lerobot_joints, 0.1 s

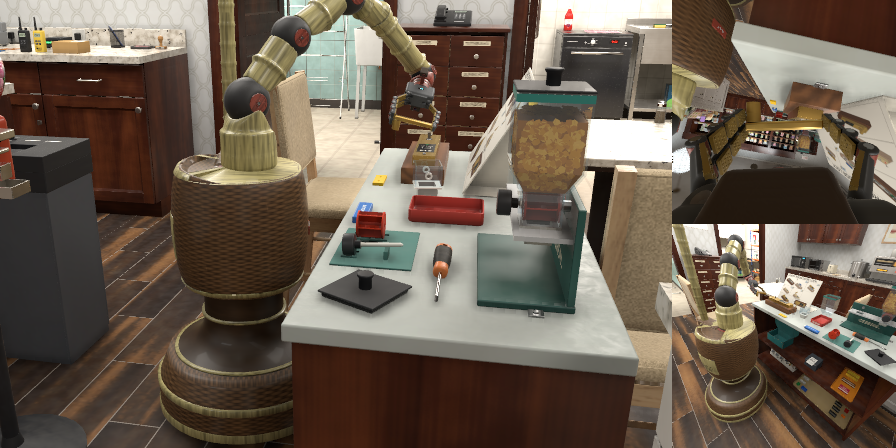R joints -33 42 9 82 -36 103 -43, 528 137 848, -28 -86 -42, 95 -20 -23, 115. Torso joints 11. Base. Camera 129 -1906 1241, 8 94 -33, 100 -8 0
{"j1.pos": -33.2, "j2.pos": 41.9, "j3.pos": 8.8, "j4.pos": 81.7, "j5.pos": -35.9, "j6.pos": 103.5, "j7.pos": -42.9, "grip.pos": 87, "t1.pos": 11.0, "forward.pos": 0.0, "left.pos": 0.0, "turn_left.pos": 0.0}

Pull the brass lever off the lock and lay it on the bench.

{"j1.pos": -32.9, "j2.pos": 42.8, "j3.pos": 9.9, "j4.pos": 82.2, "j5.pos": -36.4, "j6.pos": 101.4, "j7.pos": -41.8, "grip.pos": 80, "t1.pos": 11.1, "forward.pos": 0.0, "left.pos": 0.1, "turn_left.pos": 0.0}
